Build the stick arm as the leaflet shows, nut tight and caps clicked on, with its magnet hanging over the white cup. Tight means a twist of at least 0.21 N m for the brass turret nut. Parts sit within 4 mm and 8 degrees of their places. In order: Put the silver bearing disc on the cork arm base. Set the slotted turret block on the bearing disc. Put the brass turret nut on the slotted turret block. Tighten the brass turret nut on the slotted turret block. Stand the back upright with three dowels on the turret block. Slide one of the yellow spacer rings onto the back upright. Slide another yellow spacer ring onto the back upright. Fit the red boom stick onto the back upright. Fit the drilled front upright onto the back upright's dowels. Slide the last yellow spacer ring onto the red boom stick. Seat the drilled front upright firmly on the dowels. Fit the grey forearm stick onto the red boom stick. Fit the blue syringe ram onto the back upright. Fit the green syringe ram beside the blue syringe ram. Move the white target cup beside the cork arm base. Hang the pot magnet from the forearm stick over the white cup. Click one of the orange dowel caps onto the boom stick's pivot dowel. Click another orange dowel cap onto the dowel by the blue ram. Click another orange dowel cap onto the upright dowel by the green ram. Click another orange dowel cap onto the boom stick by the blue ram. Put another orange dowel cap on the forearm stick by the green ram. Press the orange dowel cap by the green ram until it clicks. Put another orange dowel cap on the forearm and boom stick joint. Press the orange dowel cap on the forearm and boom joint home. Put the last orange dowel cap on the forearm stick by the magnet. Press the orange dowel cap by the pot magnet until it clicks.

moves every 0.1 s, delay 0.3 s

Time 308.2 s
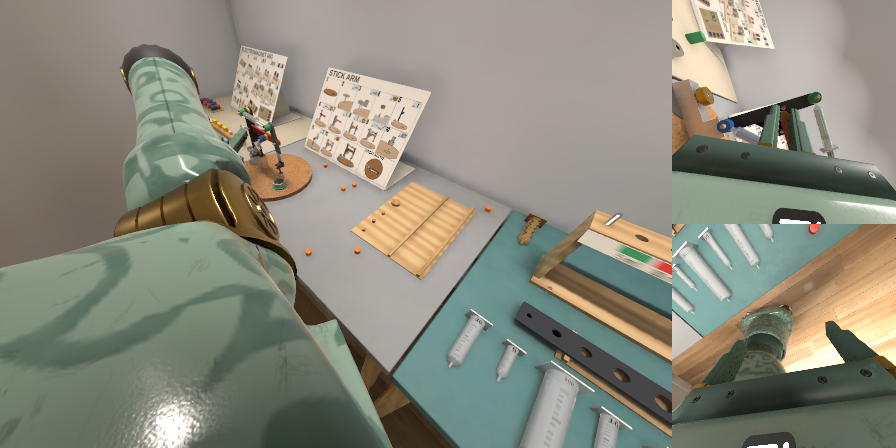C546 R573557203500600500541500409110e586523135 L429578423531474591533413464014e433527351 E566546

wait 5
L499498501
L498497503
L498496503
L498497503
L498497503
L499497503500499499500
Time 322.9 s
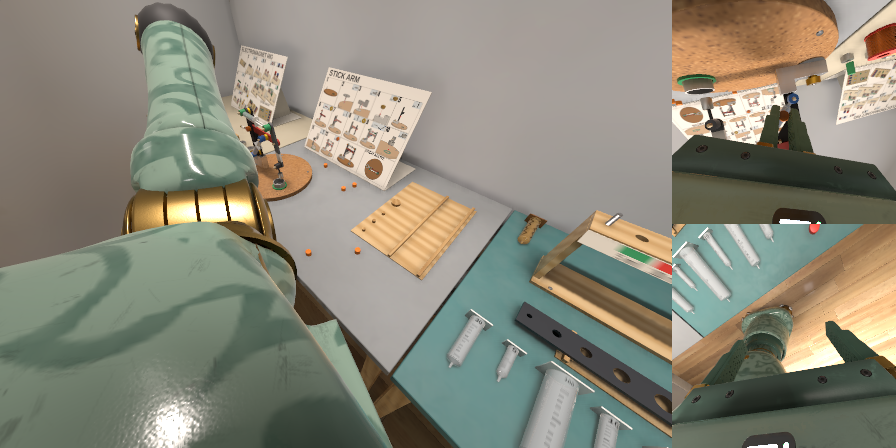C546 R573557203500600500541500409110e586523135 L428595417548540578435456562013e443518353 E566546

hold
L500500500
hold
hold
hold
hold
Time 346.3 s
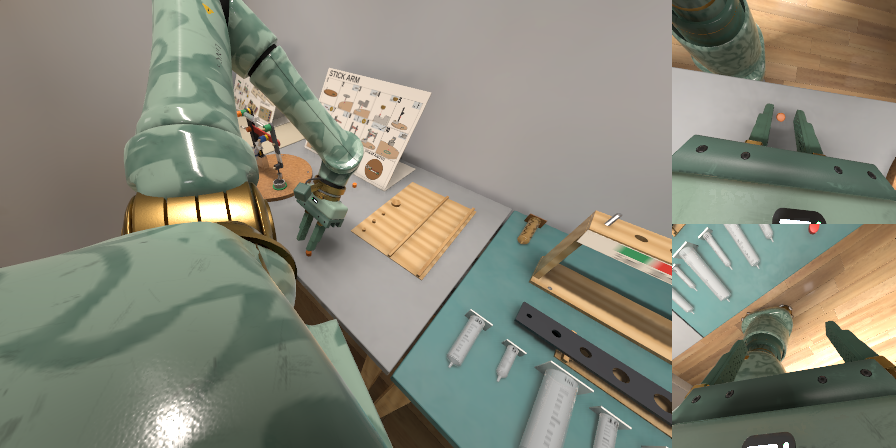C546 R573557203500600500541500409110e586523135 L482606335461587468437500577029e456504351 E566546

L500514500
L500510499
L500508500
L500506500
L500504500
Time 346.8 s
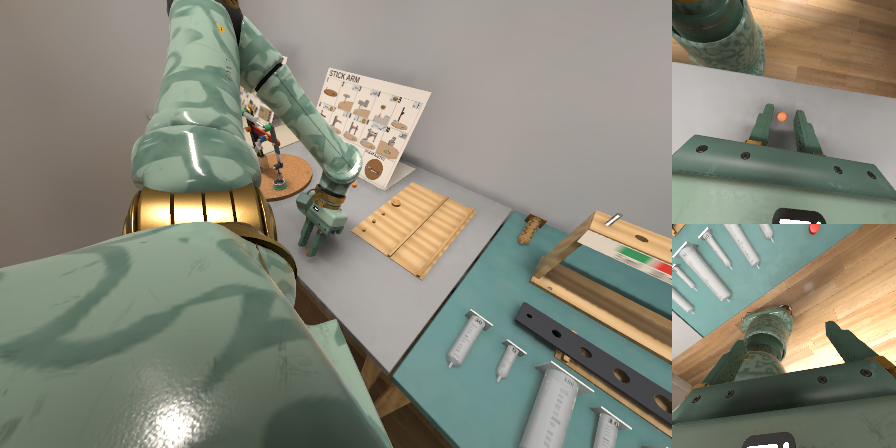C546 R573557203500600500541500409110e586523135 L482613335461587468437500577029e457510355 E566546

hold
hold
L499500500500500500470
hold
hold
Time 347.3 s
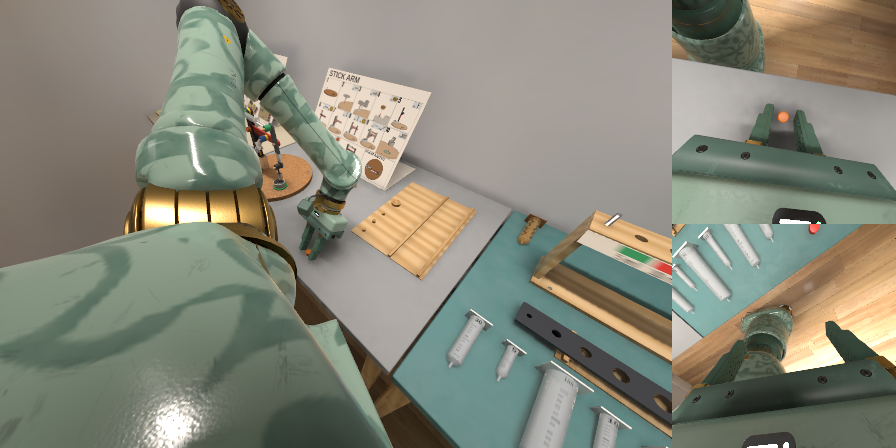C546 R573557203500600500541500409110e586523135 L482616335461587468437500577029e457513356 E566546

L500500499
hold
hold
hold
L500496500e496499499
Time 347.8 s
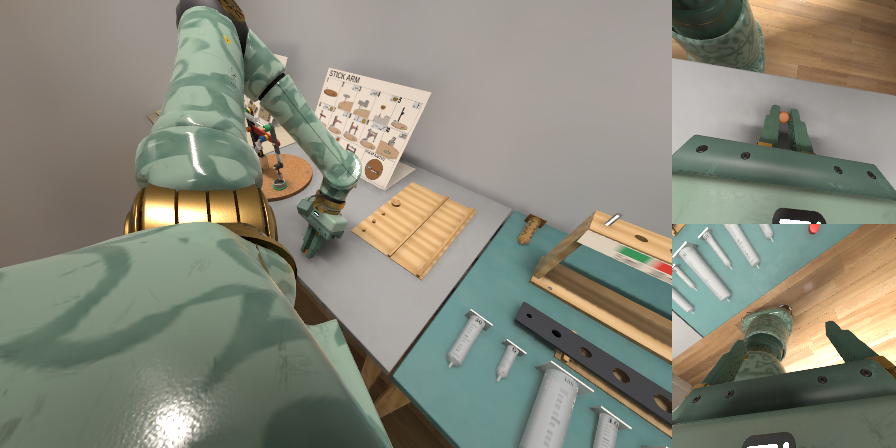C546 R573557203500600500541500409110e586523135 L482616335461587468437500577014e457513356 E566546

L499491500
L498486501501500500500
L497484505502501501500
L492484514507503503500
L484485526514505506500
L475484539521507510500
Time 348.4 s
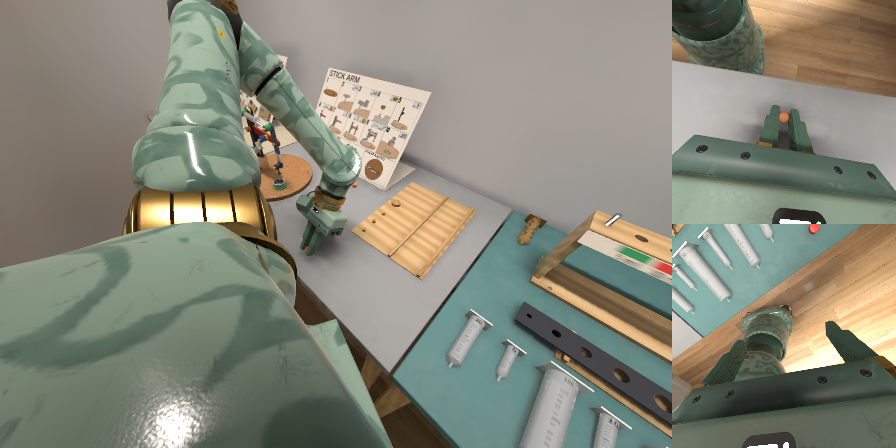C546 R573557203500600500541500409110e586523135 L482612335462587469437500577014e456510354 E566546

L469481548525508512500
L466479555528509513500e512477485
L464478557528510513500e501488491
L463476558529510513500e498493494
L464475556529511512500e500495496
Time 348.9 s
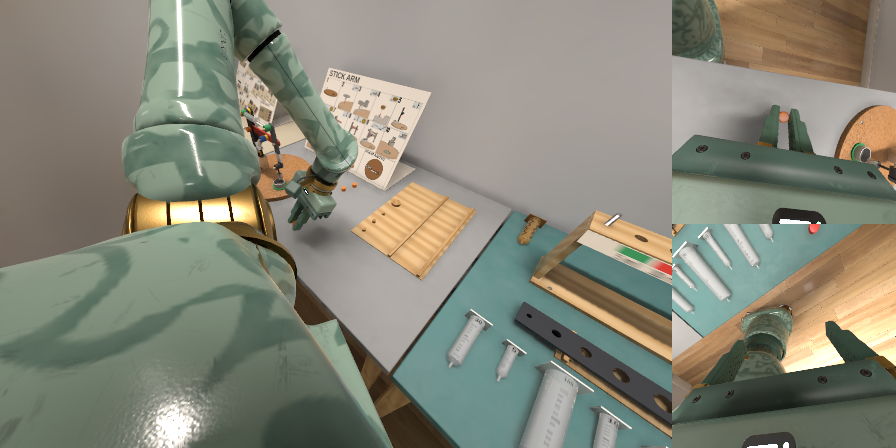C546 R573557203500600500541500409110e586523135 L472603352449586499446469578014e460496347 E566546

L464473554529512512500e492501499
L465472552529514511500e490505502
L466476546529517510500e494507505
L470479538528521509500e495511508
L477484528524524507500
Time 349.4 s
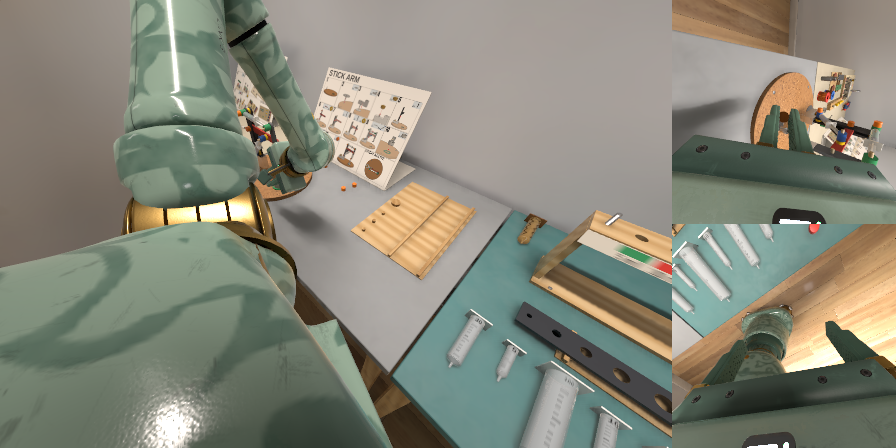C546 R573557203500600500541500409110e585523135 L452590382436560549472423557014e458492344 E566546

L483488518521527504500
L490491511517530501500
L498492506513532500500
L504494504510532499500
L507496503507530498500
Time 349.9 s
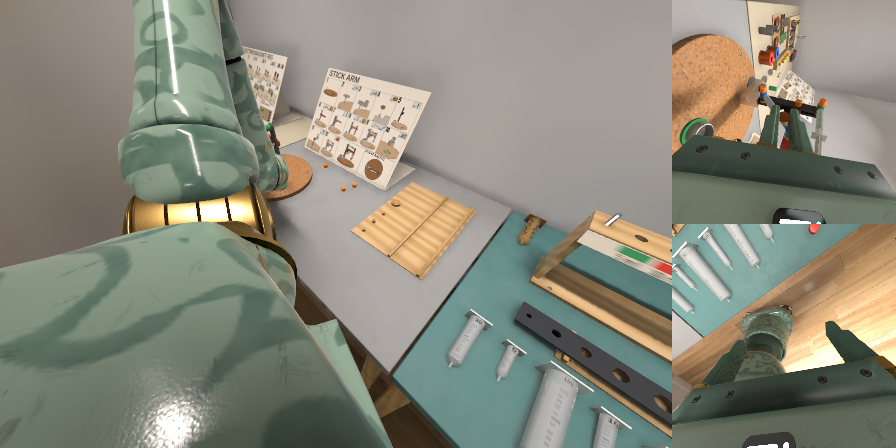C546 R573557203500600500541500409110e586523135 L438580401459518589498402519014e454498347 E566546

L508498503504526497500e495515506
L507499503503520498500
L506499502502514499500
L504499501501509499500
L502499500
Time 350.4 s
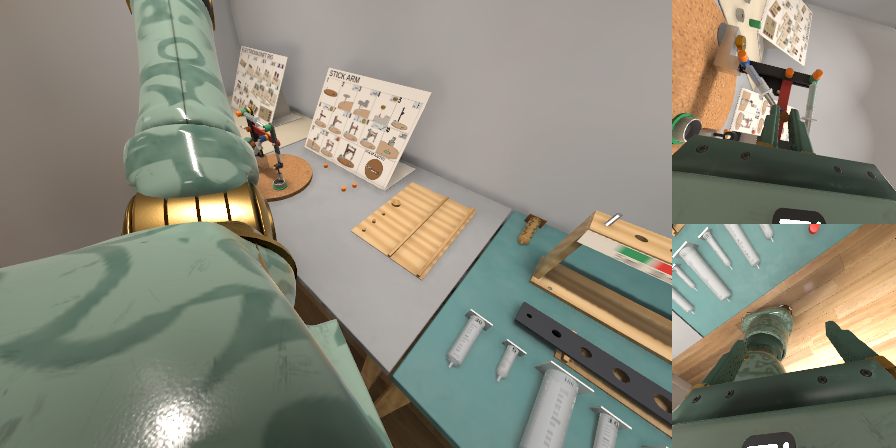C546 R573557203500600500541500409110e586523135 L440577404514502599500400502014e449506350 E566546

hold
hold
hold
hold
hold
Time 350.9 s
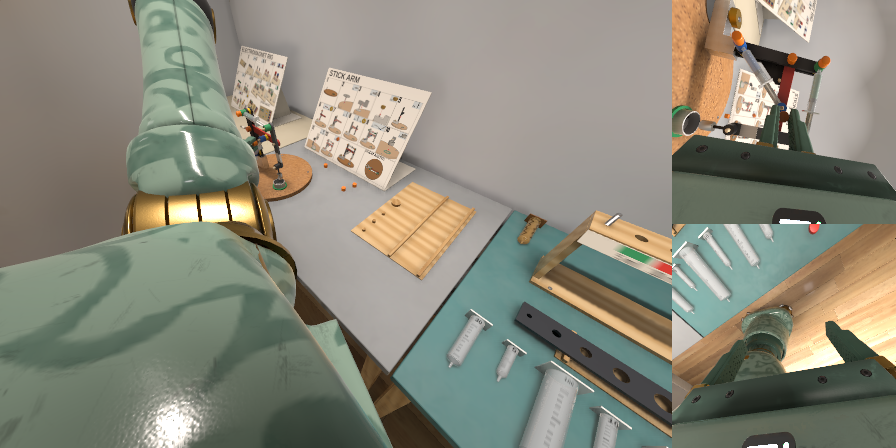C546 R573557203500600500541500409110e586523135 L442577405528499596499400500014e448508351 E566546

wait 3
L499500501
L499500503
L498500504500499500500
L498500504
L498501504500499500500
L498501505500499500500
L499501505500499500500
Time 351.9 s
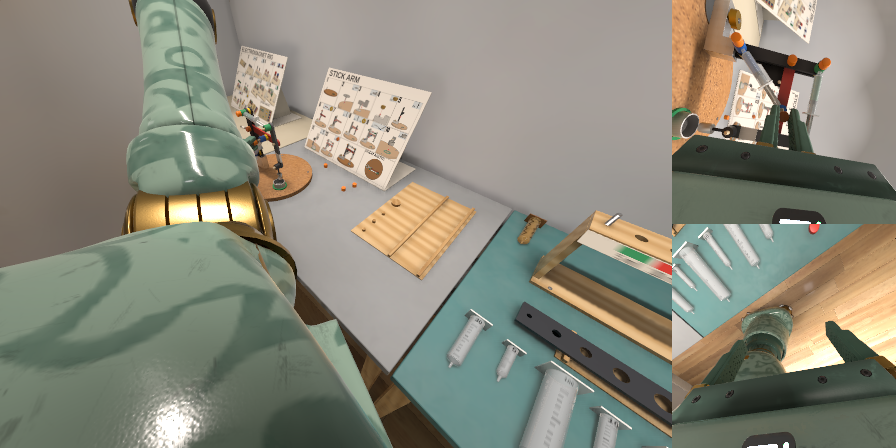C546 R573557203500600500541500409110e586523135 L442577406527499596499400500014e448508351 E566546

L501500504
L503500503
L503499503
L503499503
L503499503
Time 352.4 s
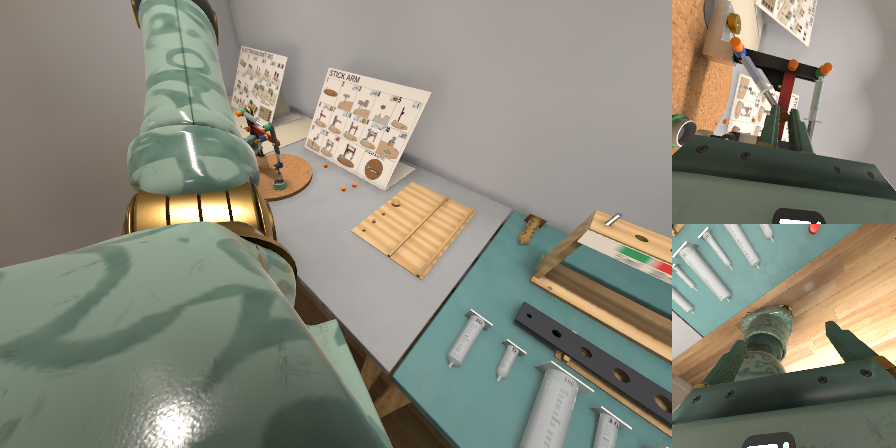C546 R573557203500600500541500409110e586523135 L441578408526499597499400500014e448509352 E566546

L503499503
L503500502499498501500
L502500502498497502500
L502499502
L503499503499498501500
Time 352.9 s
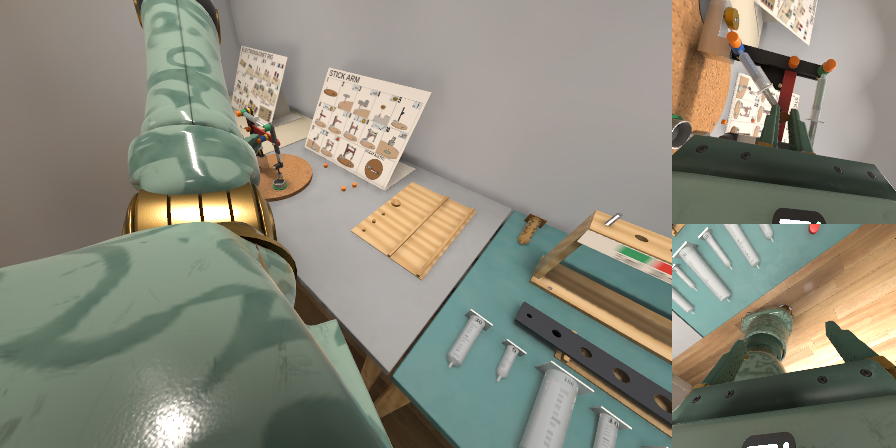C546 R573557203500600500541500409110e586523135 L443577410526499597499400500014e449509352 E566546

L504500504499498501500
L504500504499498501500
L505499505499499501500
L505499505499499501500
L504500505
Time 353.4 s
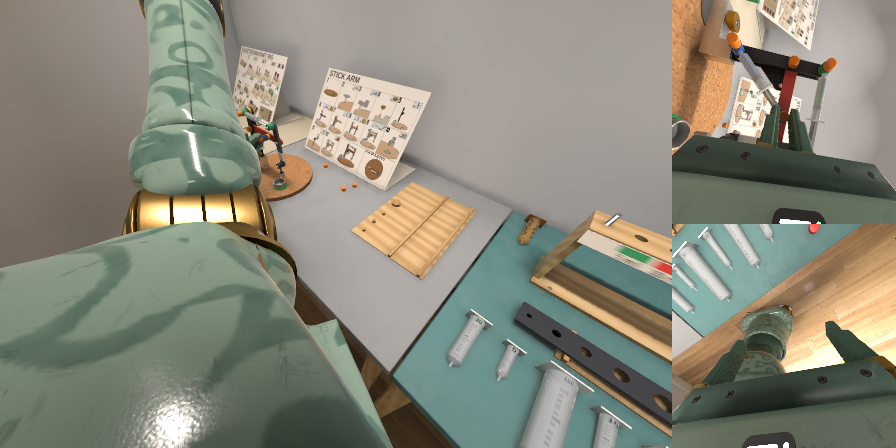C546 R573557203500600500541500409110e586523135 L445577411521502598502400502014e452507352 E566546

hold
hold
L500500502501503499500
L497501499502505498500
L496501498503505497500
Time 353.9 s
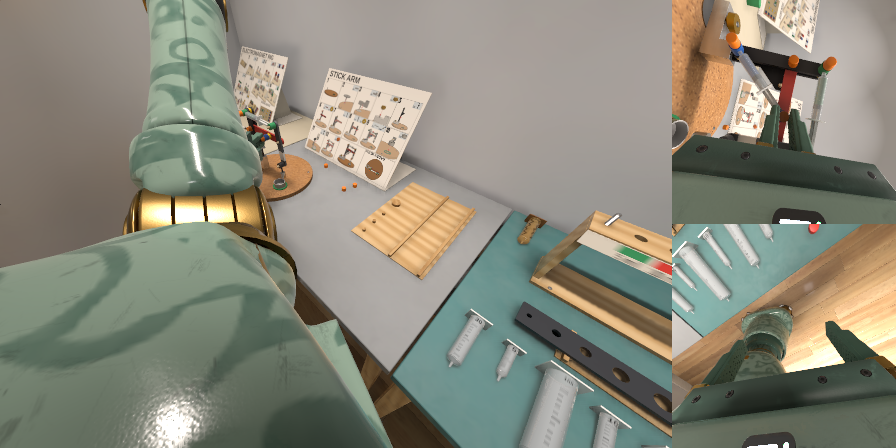C546 R573557203500600500541500409110e586523135 L445577412519504598503400503014e453506352 E566546

L495501497502504497510
L497500497501503498508
hold
hold
hold
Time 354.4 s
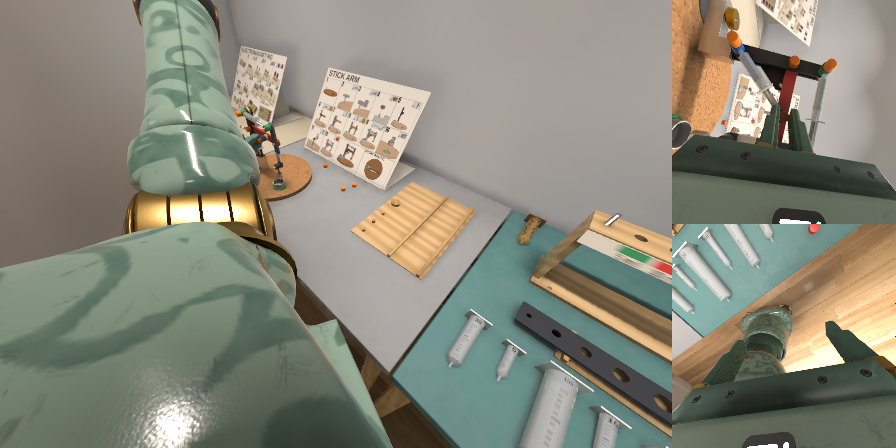C546 R573557203500600500541500409110e586523135 L443577410526500597499400500014e449508352 E566546

hold
hold
hold
L497500498
L495500495e501502501
L494500492
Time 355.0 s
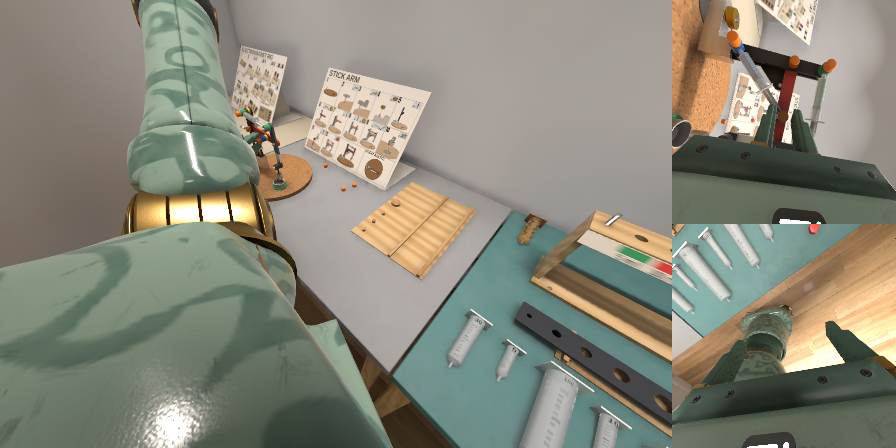C546 R573557203500600500541500409110e586523135 L443577410526499596499400500022e448509352 E566546

L494500490501499501500
L496500490504497504500
L500500490506496507500
L508500487508495510500
L516502482509495513508
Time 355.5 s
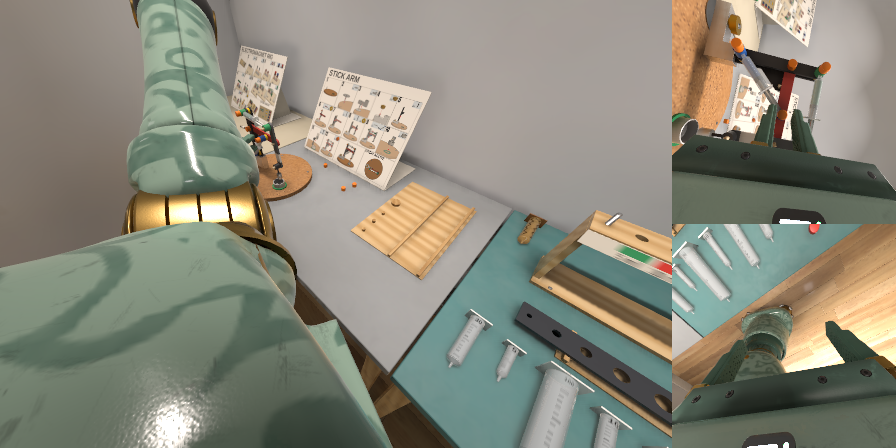C546 R573557203500600500541500409110e586523135 L440577406525499597500400498022e448509352 E566546

L526506475509494517500
L535510472508492519500
L541515479506490519500
L544518489503489519500
L548519500498484519500
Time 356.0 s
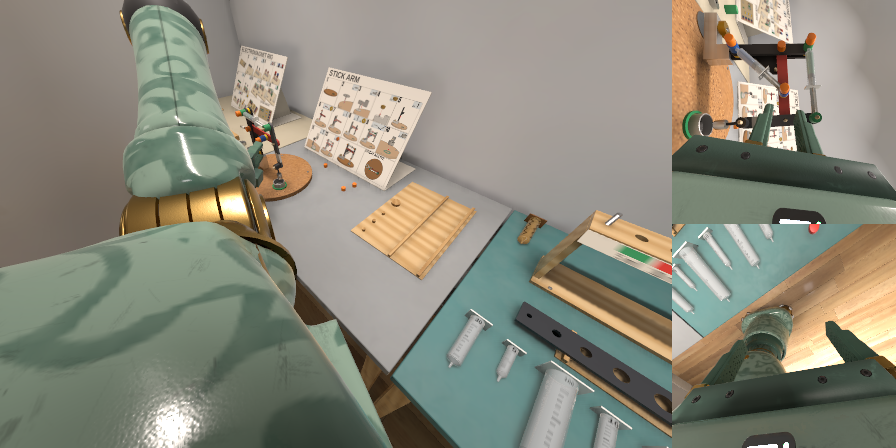C546 R573557203500600500541500409110e586523135 L449579396516489598526405485030e443513351 E566546

L550518507493480518500
L548517509486481517500
L545517510479483515500
L542516511474486513500
L539515511471489511500
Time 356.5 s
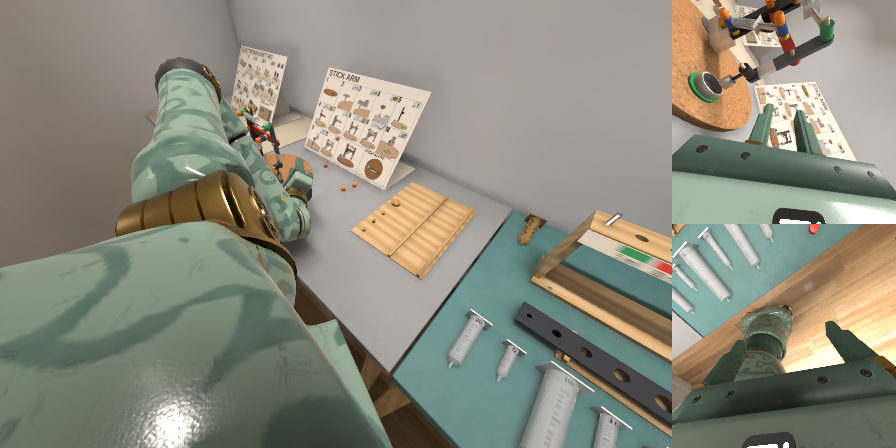C546 R573557203500600500541500409110e586523135 L475589394490495599560420502030e440531356 E566546

L536514511469493509500
L533512512468496508500
L531511513467499506500
L529512512468501504500
L526512511469503502500
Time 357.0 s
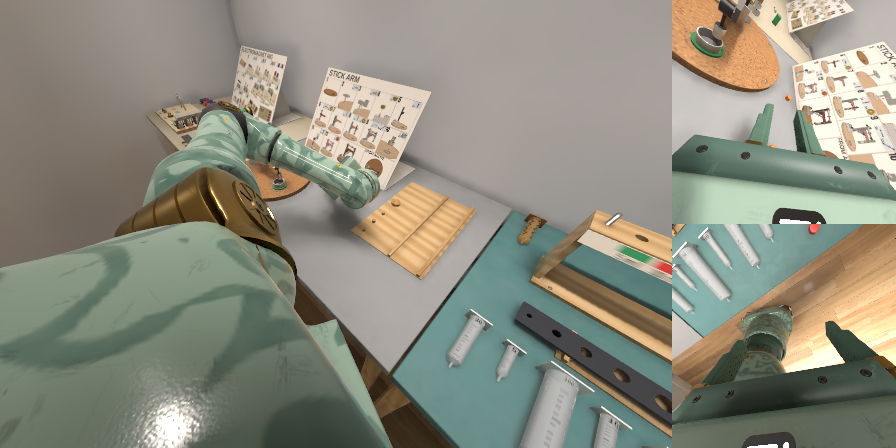C546 R573557203500600500541500409110e586523135 L496597401466539585570450551030e447549359 E566546

L522512510471504500500
L517510507476504499500
L512509504481504498500
L507507503487503498500
L504504501493502498500
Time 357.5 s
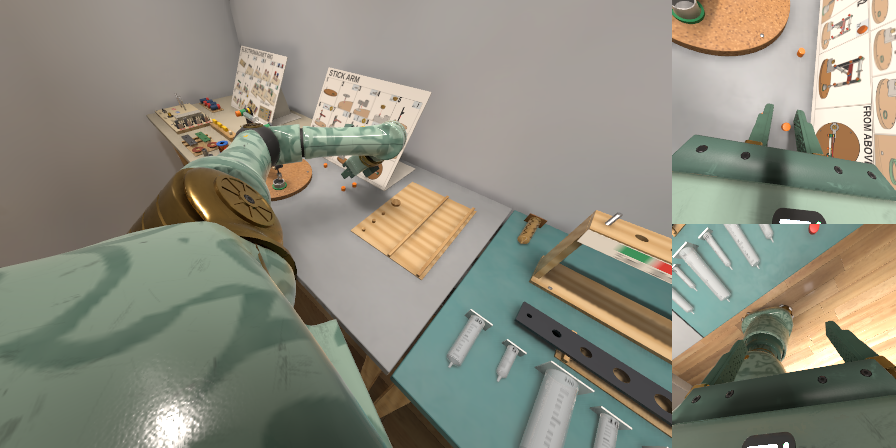C546 R573557203500600500541500409110e586523135 L511603407465578552575490566030e459559360 E566546

L502501500497501499500
L500500500
hold
hold
hold
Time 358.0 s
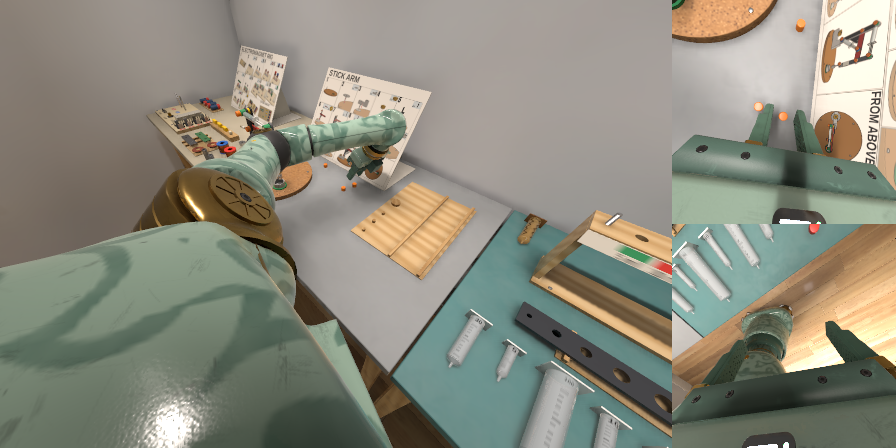C546 R573557203500600500541500409110e586523135 L515606408468587539578500563030e464561360 E566546

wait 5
L501506501
L502513502501500499500
L501515501
L500513500
L499510499
L499507499
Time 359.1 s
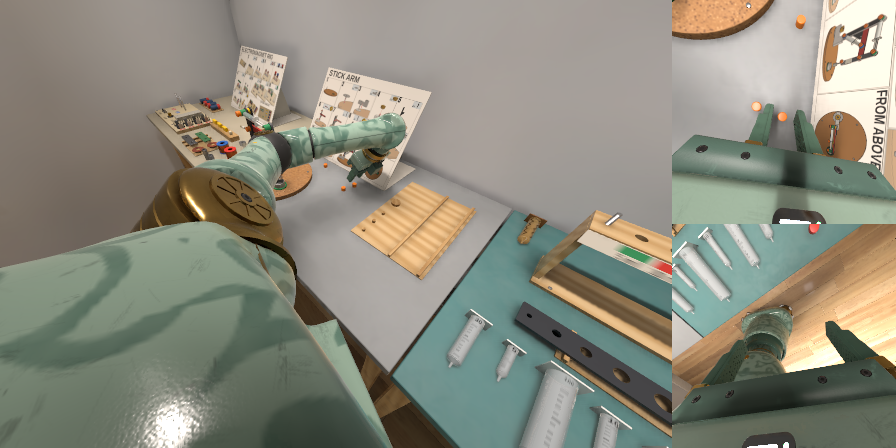C546 R573557203500600500541500409110e586523135 L515609408469587539578499563030e465563360 E566546

L500505500
L500504500
hold
hold
L500499500500500500470
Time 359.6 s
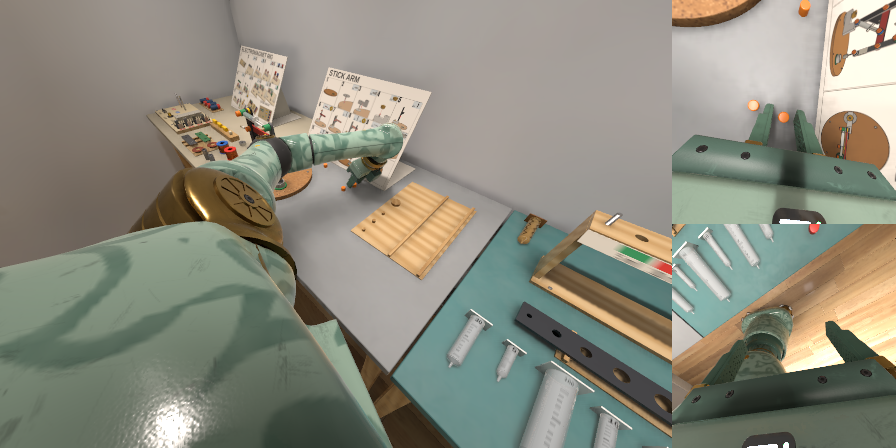C546 R573557203500600500541500409110e586523135 L515614408469587540578499563030e465564360 E566546

hold
hold
L499500499
hold
hold
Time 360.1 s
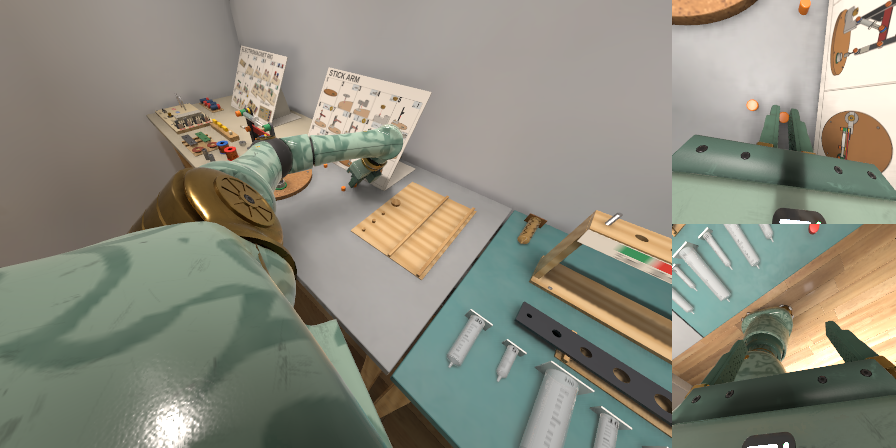C546 R573557203500600500541500409110e586523135 L515615408469586540578499563013e465565360 E566546

hold
L500496500
L500491500
L499485500
L497482501502500500500
L494482503508501500500
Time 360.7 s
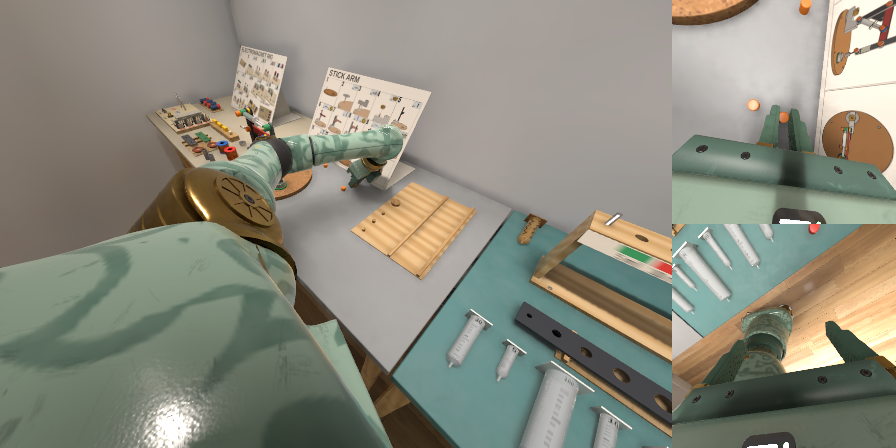C546 R573557203500600500541500409110e586523135 L515614408469586540578499563013e465564360 E566546

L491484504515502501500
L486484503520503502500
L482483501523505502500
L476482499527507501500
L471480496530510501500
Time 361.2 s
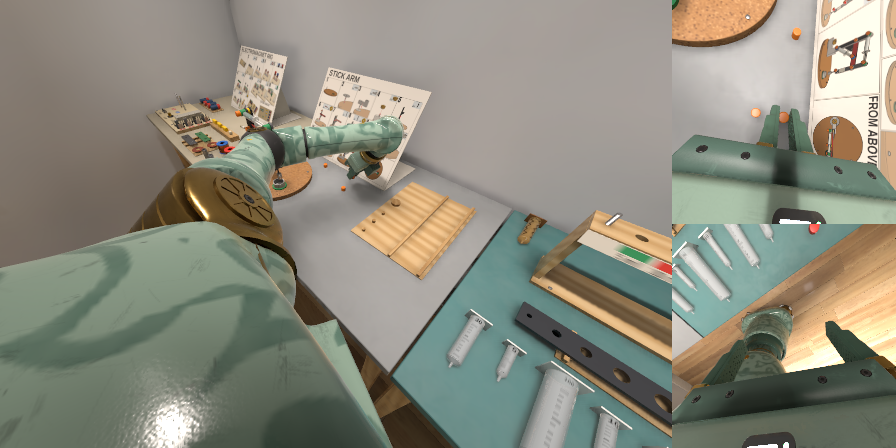C546 R573557203500600500541500409110e586523135 L513606409469581550579492561014e461560360 E566546

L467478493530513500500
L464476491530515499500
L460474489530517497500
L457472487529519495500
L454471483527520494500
